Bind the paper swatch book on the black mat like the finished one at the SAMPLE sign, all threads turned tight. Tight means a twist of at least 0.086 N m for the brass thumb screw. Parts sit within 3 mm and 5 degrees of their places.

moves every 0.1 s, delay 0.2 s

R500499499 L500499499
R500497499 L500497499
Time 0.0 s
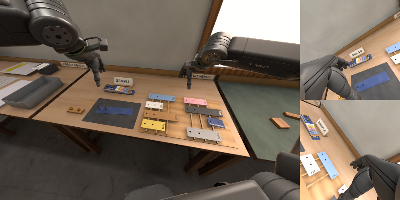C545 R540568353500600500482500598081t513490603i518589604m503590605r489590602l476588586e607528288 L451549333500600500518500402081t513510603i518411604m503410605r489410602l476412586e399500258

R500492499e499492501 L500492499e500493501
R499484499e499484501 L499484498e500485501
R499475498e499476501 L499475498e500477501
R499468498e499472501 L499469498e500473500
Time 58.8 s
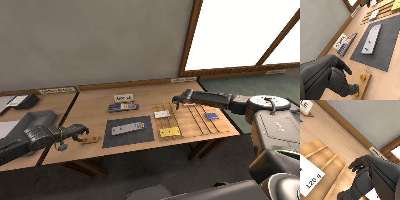C545 R551641382495600499483501599062t513502604i518576605m503577605r489577602l477578590e597565303 L408631312500600500466500406017t513481604i513440605m505463563r492466556l482467551e369554230

R560503529501502499500
R555506526
R543507520
R531507514
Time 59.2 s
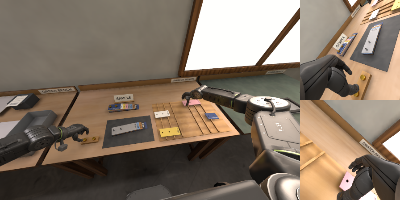C545 R572642392496600499485500599062t513502604i518576605m503577605r489577602l477578590e595567303 L408631312500600500466500406017t513481604i513440605m505463563r492466556l482467551e369554230

R517505507
hold
hold
hold
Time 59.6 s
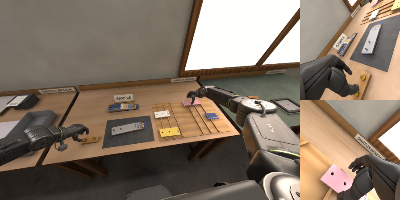C545 R580644396496600499485500599062t513502604i518576605m503577605r489577602l477578590e592571305 L408631312500600500466500406017t513481604i513440605m505463563r492466556l482467551e369554230

hold
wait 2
R498499498
hold
hold
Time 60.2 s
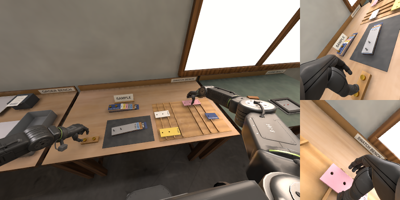C545 R580644396496600499485500599062t513502604i518576605m503577605r489577602l477578590e591571305 L408631312500600500466500406017t513481604i513440605m505463563r492466556l482467551e369554230

hold
hold
R500506499
R500513500
R499517500
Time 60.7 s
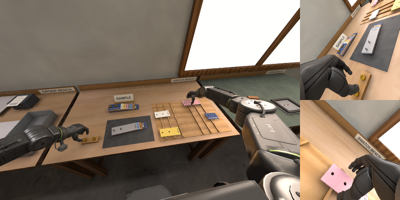C545 R580644396496600500485500599062t513502604i518576605m503577605r489577602l477578590e592571305 L408631312500600500466500406017t513481604i513440605m505463563r492466556l482467551e369554230

R500516500
R500511499
hold
hold
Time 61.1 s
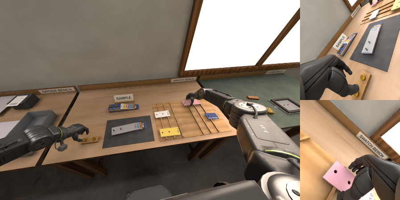C545 R580649396496600499485500599062t513502604i518576605m503577605r489577602l477578590e588575305 L408631312500600500466500406017t513481604i513440605m505463563r492466556l482467551e369554230

Rt500503500i500497500m500497500r500497500l500498501
Rt500505500i500495500m500495500r500495500l500495501
Rt500505500
Rt500505500i500495500m500495500r500495500l500495500
Rt500505500i500495500m500495500r500495500l500495500
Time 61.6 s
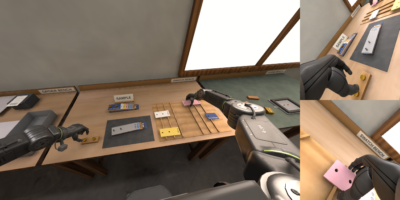C545 R580650396496600500485500599056t513505605i518573605m503573605r489573602l477575592e587576306 L408631312500600500466500406017t513481604i513440605m505463563r492466556l482467551e369554230

Rt500499500i499500500m500495500r500495500l500494500
Rt500504500i500499500m500500499r500500499l500497500
Rr500500499
Rt500506500i500498500m500501500
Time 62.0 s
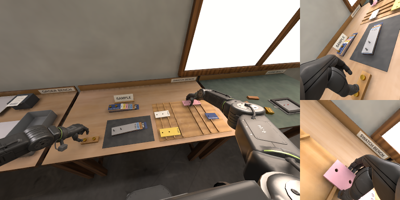C545 R580650396496600499485500599053t513505604i517571605m503570606r489569602l477568592e587576306 L408631312500600500466500406017t513481604i513440605m505463563r492466556l482467551e369554230

Rr500500501
Rt499505500m500499500l500499500
hold
hold
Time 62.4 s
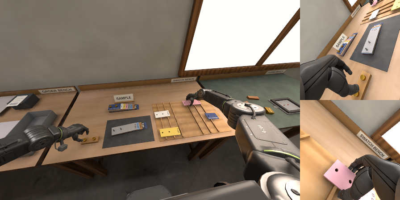C545 R580650396496600500485500599053t513506604i517571605m503571605r489571602l477568592e587576306 L408631312500600500466500406017t513481604i513440605m505463563r492466556l482467551e369554230

R499488498
R497477497e512482499
R487468492500499500500e520472495
R474468486e520469496
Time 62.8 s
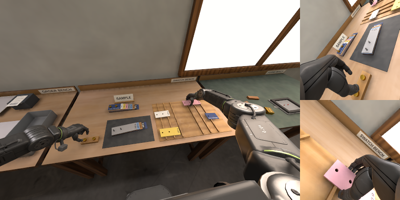C545 R580649396496600500485500599053t512506604i517571605m503571605r489571603l477567592e589574305 L408631312500600500466500406017t513481604i513440605m505463563r492466556l482467551e369554230

R459477478
R448488473499499501500
R441496470499498501500
R439499469
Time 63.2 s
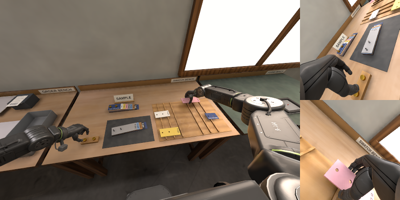C545 R570640392497600500485500599053t512506604i517571605m503571605r489571603l477567592e596564303 L408631312500600500466500406017t513481604i513440605m505463563r492466556l482467551e369554230

R439500469500498501500
R439500469500498501500e492502506
R439500470e488504508
R439499470500498501500t501504500e484504511
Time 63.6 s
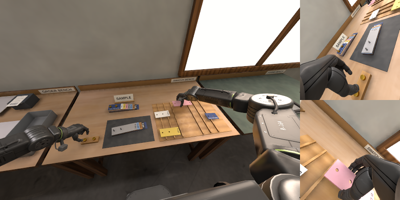C545 R550639382496600499482500598053t512506604i517571605m503571605r489571603l477567592e596564304 L408631312500600500466500406017t513481604i513440605m505463563r492466556l482467551e369554230

R440500470
R439500470500498501500
R440500471499498500500
R440500470499498500500e470508515
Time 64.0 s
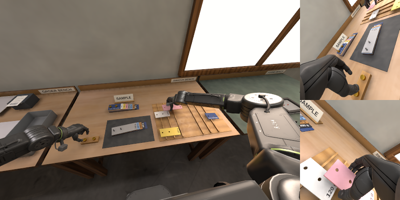C545 R529639372496600499481500598053t513506604i517571605m503571605r489571603l477567592e590566307 L408631312500600500466500406017t513481604i513440605m505463563r492466556l482467551e369554230

R440499470e467508515
R440499470500498501500e463509515
R440500470500498501500e460509514
R440500470500498501500
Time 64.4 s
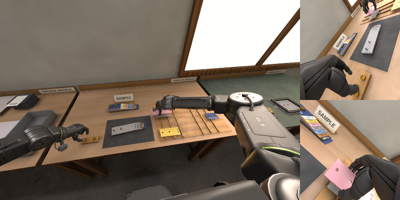C545 R508639362496600498479501598053t513506604i517571605m503571605r489571603l477567592e579569312 L408631312500600500466500406017t513481604i513440605m505463563r492466556l482467551e369554230

R440500470
R440500470500498500500
R440500470e449510506
R440500470500498501500e448510503
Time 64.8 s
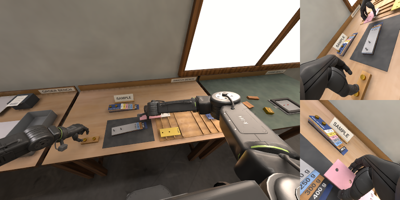C545 R487640352495600498477500597053t513506604i517571605m503571605r489571603l477567592e564573316 L408631312500600500466500406017t513481604i513440605m505463563r492466556l482467551e369554230

R441500470500498501500e447509500
R442501471e446508497
R446503473
R452505475500499500500
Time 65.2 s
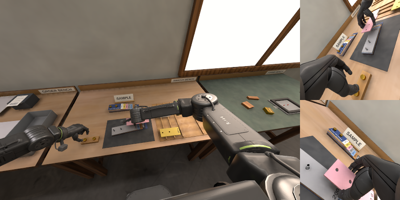C545 R469640343495600498475501597053t513506604i517571605m503571605r489571603l477567592e551575317 L408631312501600500466500406017t513481604i513440605m505463563r492466556l482467551e369554230

R462505480
R473504485
R486502492500500501500t499504500
hold
